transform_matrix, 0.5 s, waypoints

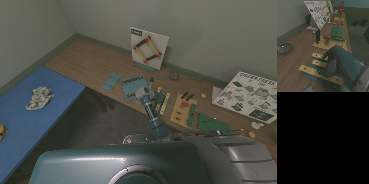R 438 -201 93, 49 -29 -82, -50 -87 1, 21, tips 15 22 124, 15 72 126, 6 44 74, -10 40 66, -22 39 60. Base. Head -4 62. Camera 116 -6 766, 47 -3 -88, -6 -100 0
matrix: 0.717 -0.495 0.490 0.438 -0.403 -0.869 -0.288 -0.201 0.568 0.009 -0.823 0.093; gripper: 0.021; thumb: 0.015 0.022 0.124; index: 0.015 0.072 0.126; middle: 0.006 0.044 0.074; ring: -0.010 0.040 0.066; little: -0.022 0.039 0.060
base: 0.000 0.000 0.000
head: -0.062 1.082

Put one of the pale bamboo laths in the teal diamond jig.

matrix: 0.716 -0.488 0.499 0.449 -0.396 -0.873 -0.285 -0.182 0.575 0.006 -0.818 0.042; index: 0.015 0.072 0.125; little: -0.021 0.039 0.059
